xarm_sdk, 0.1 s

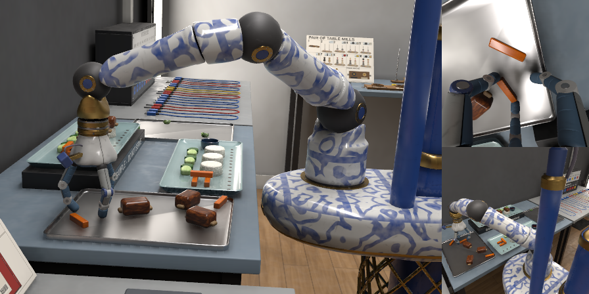R 579 229 20, 0 2 -100, 62 -79 -1, 61, tips 0 -39 147, 32 18 146, -35 20 147. Base. Camera 305 1345 450, 2 -97 -26, -100 -3 5
arm.set_servo_cartesian([579.0, 228.7, 20.0, -179.1, -0.4, 38.0])
arm.set_gripper_position(367)
arm.move_thumb(0.0, -38.5, 146.8)
arm.move_index(32.2, 18.4, 146.4)
arm.move_middle(-34.9, 20.1, 146.5)
base.move(0.0, 0.0, 0.0)

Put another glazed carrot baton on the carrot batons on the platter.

arm.set_gripper_position(261)
arm.move_thumb(0.0, -30.5, 144.8)
arm.move_index(24.2, 14.4, 144.4)
arm.move_middle(-24.9, 14.1, 144.5)
base.move(0.0, 0.3, 0.0)
